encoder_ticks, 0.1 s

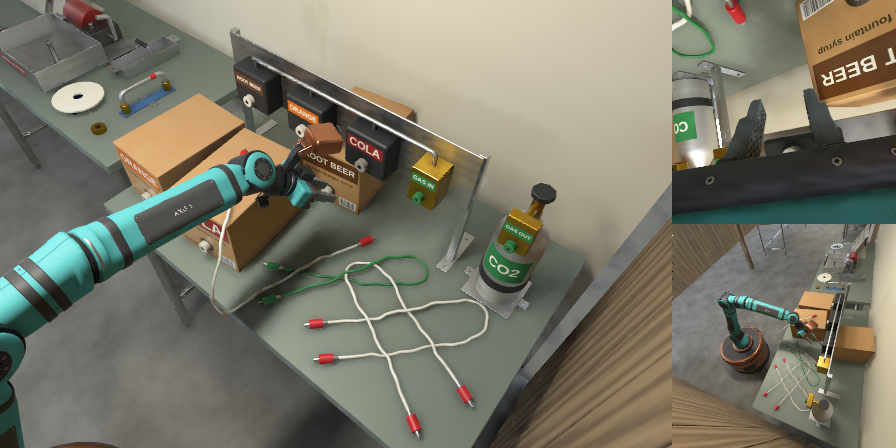R joints -8 17 89 -40 32 53, 975 57 959, 75 -23 -62, 31 95 1, 39. Base. Camera 434 -511 1800, 45 44 -78, 71 -70 1
1953,2236,3056,1598,2414,2645,39,0,0,2048

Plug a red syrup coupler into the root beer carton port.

1986,2249,3093,1585,2344,2638,39,0,0,2048
